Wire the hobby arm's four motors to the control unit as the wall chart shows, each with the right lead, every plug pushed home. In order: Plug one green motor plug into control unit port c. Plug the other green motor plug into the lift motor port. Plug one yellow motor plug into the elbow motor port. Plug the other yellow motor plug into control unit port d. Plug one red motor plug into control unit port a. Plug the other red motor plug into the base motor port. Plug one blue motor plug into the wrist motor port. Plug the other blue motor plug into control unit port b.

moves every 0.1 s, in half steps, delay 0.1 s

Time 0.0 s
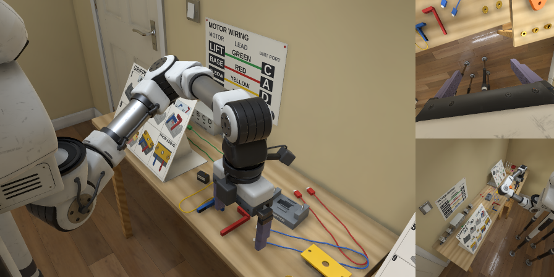C534 R510627360499600500556500417110e474586441

hold
R500496500
R500484500e500484500
R500470500e500468500
R500458500e500458500
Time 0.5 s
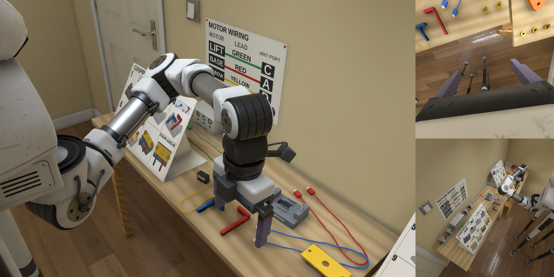C534 R510624360500600500556500417110e474585441

R500450500e498456499
R500452500e500458497
R500460500e500462500
R500462500e502462501
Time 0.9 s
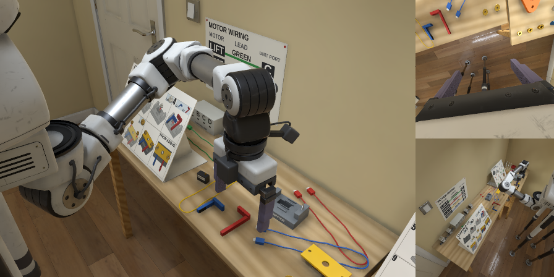C534 R510614360500600500556500417110e473576441

R500460500e500460500
R500462500e500460500
R500460500e500460500
R500460500e500460500
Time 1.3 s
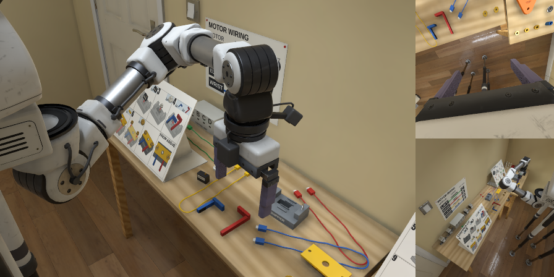C534 R510605360499600500556500417110e474567441

R500462500e500462500
R500470500e502466501
R500484500e500476503
hold
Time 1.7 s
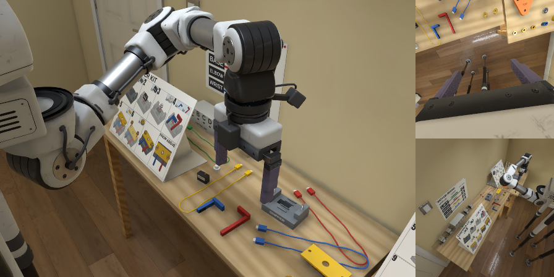C534 R510598360500600500556500417110e474559441

hold
R500500500
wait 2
B500501500
B501503500
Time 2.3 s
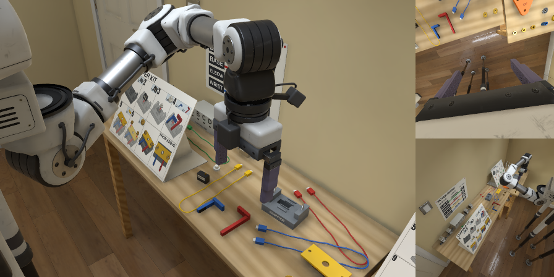C534 R510598360499600500556500417110e474557441

B501506500
B502509501
B502512501
B503514501
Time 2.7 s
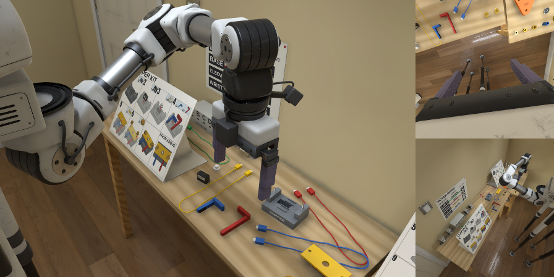C534 R509598362499600500556500417110e473557443

B504517501
B504520501
B505523501
B505525501
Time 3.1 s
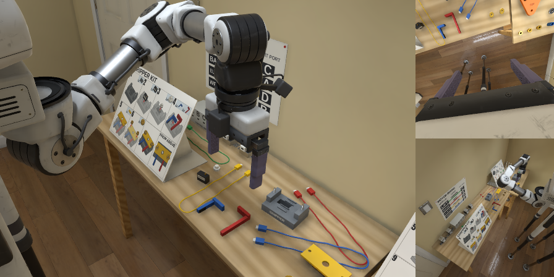C534 R506598370499600500556500417110e469557450

B506527501
B506529502
B507532502
B507534502
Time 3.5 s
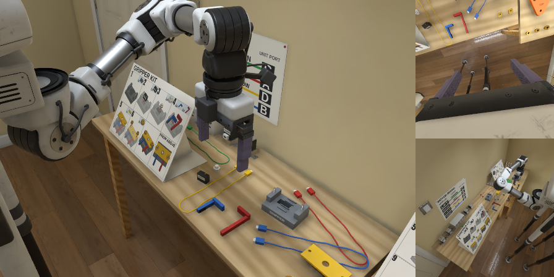C534 R502598381499600500557500418110e464557462

B507536502
B508537502
B508539502
B509540502
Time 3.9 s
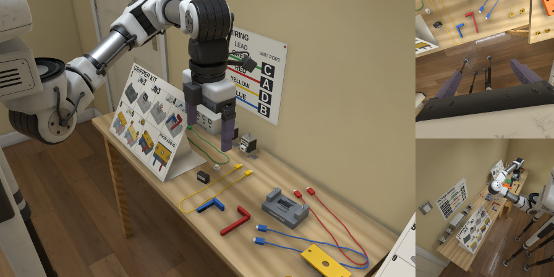C534 R495598397500600500557500418110e458557477

B509542502
B509543503
B509543503
B509544502
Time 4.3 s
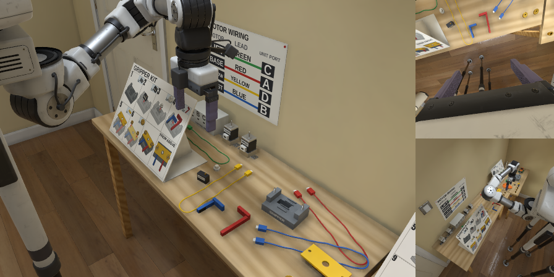C534 R488598415499600500558500418110e450557495

B509545502
B509545503
B510545503
B510545502
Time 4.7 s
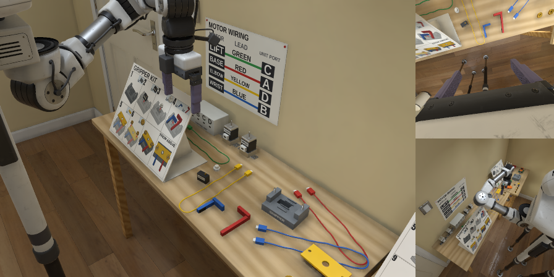C534 R479598435500600500558500419110e441557514

B509545502
B509545503
B509544503
B509543502
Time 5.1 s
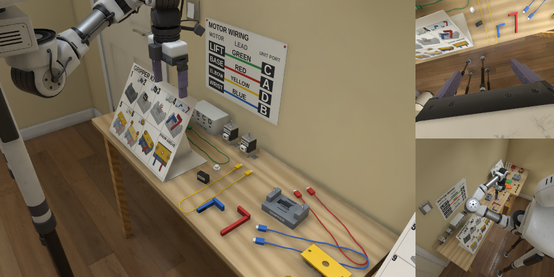C534 R471598454499600500559500419110e432557534

B509542502
B509541502
B508539502
B508538502
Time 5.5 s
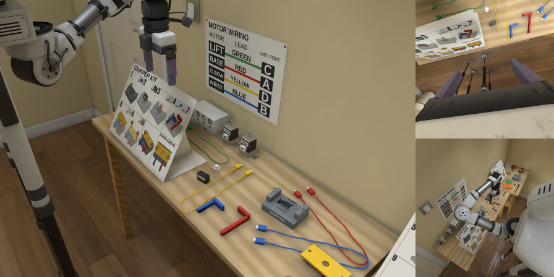C534 R463598473500600500560500420110e423557552

B508536502
B507534502
B506532502
B506531502
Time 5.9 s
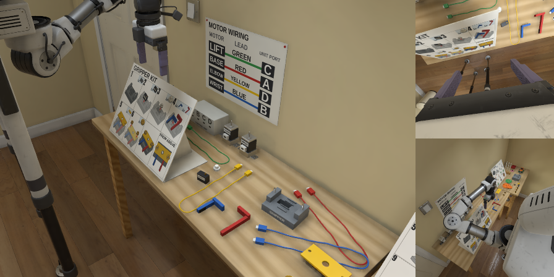C534 R456598488500600500560500420110e416557567

B506529502
B506526501
B505523501
B504521501
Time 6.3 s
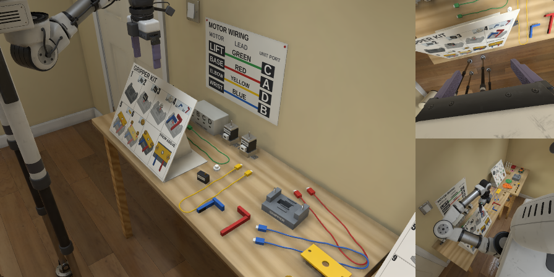C534 R450598501500600500560500420110e410557579

B504518501
B504515501
B503513501
B502510501
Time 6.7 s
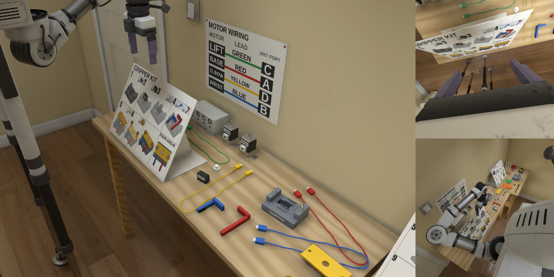C534 R447598509500600500561500421110e406557587

B501507500
B501504500
hold
hold
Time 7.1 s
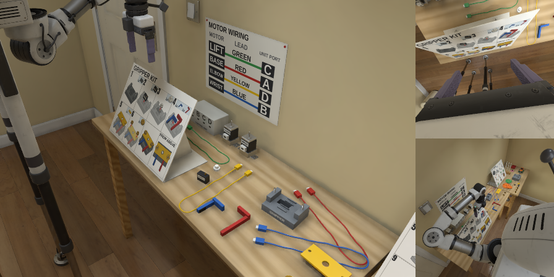C534 R445598512500600500561500421110e404557590

hold
hold
hold
R507504508500494500460
R515510517500488500460
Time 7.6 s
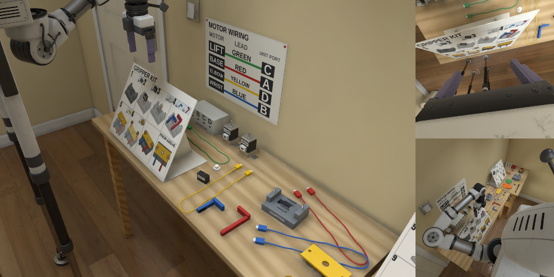C534 R445598512499600500561500421110e404557590

R528520533500476500460
R538528546500466500500
R549534560500456500500
R557540566501450498460
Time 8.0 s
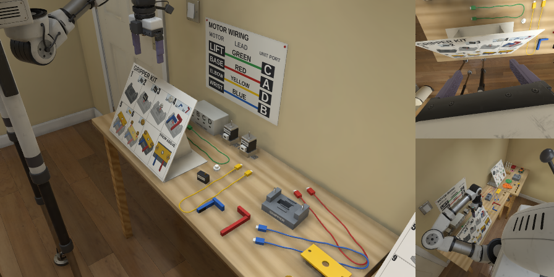C534 R451602519499600500574501432099e402559593

R559544571501448498460
R557548569501448498462
R554554564500448497500
R550564556500448497500
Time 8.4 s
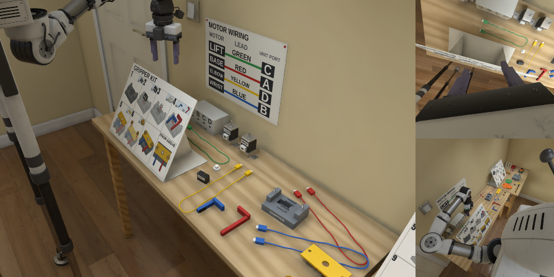C534 R463611534499600500594501465070e399562596

R544574548500448500500
R537582543500450500500
R534586538501452498500
R530588532501454498500
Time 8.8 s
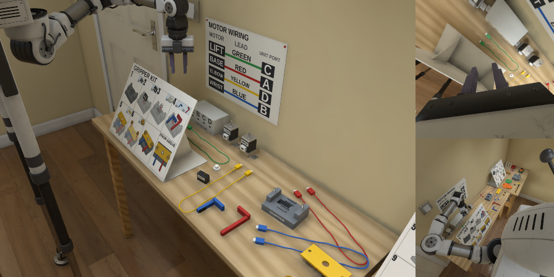C534 R473627545499600500600501504032e400568598

R523592526501460498500
R518596519500466500500
R513600513500470500500
R510600510500474497500
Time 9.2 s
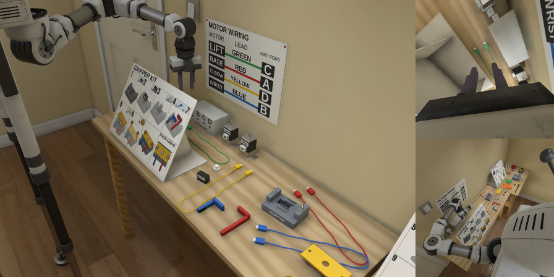C534 R479647551499600500594501535032e403577598

R507598508500476497500
R507594508500478500500
R506588505500484500500
R503580503501490498500
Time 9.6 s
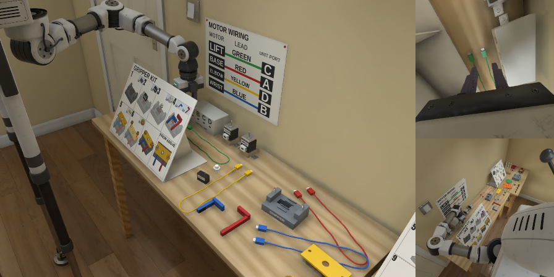C534 R481669553499600500585501553032e406587598

R500566503
R502550501
R502534501
R500520500
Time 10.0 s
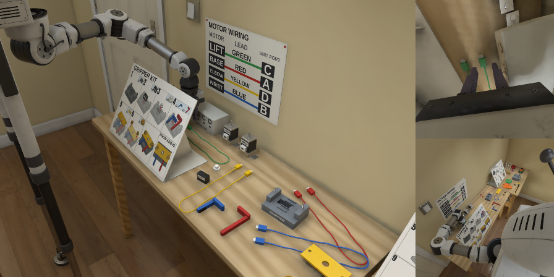C534 R481684554500600500582500557032e408595597

R500510500
hold
hold
hold
hold
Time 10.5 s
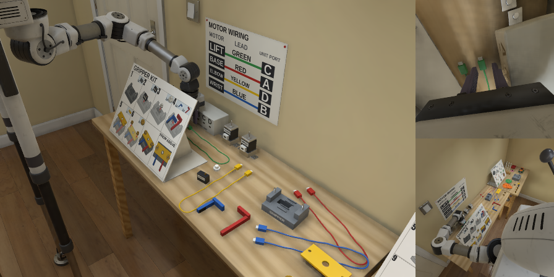C534 R482687554500600500583500556032e408597596

R496508502503498503500
R493514502506496505500
R493518502506496505500
R496516502506496505500
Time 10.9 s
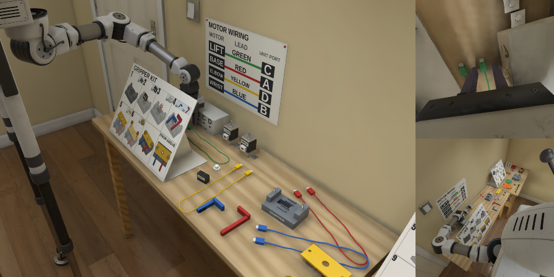C534 R481689554498600503582500558032e410597596

R497510500
hold
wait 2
R500502500
R500504500
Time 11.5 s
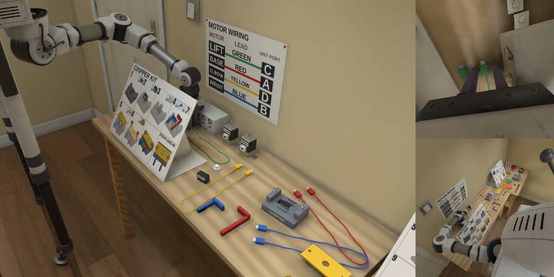C534 R480691555496600505581500559032e411598595

R500506500
R500506500
R500506500
R500506500
